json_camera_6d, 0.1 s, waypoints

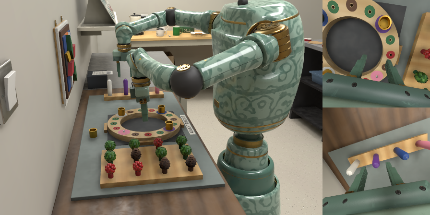R -178 -163 1578, 0 93 36, 100 -3 7, 48. L -60 28 1199, 8 93 37, 4 37 -93, 48. Base. Camera 557, 0 -93 -36
{"right": {"position": [-0.178, -0.163, 1.578], "rotation": [-0.073, -0.362, 0.929, 0.997, -0.027, 0.068], "gripper": 0.048}, "left": {"position": [-0.060, 0.028, 1.199], "rotation": [0.996, -0.091, 0.010, 0.043, 0.369, -0.929], "gripper": 0.048}, "base": [0.000, 0.000, 0.000]}

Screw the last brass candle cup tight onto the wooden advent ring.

{"right": {"position": [-0.178, -0.164, 1.577], "rotation": [-0.071, -0.357, 0.931, 0.998, -0.028, 0.065], "gripper": 0.048}, "left": {"position": [-0.107, 0.028, 1.200], "rotation": [0.732, -0.343, 0.589, 0.677, 0.268, -0.686], "gripper": 0.048}, "base": [0.000, -0.001, -0.001]}
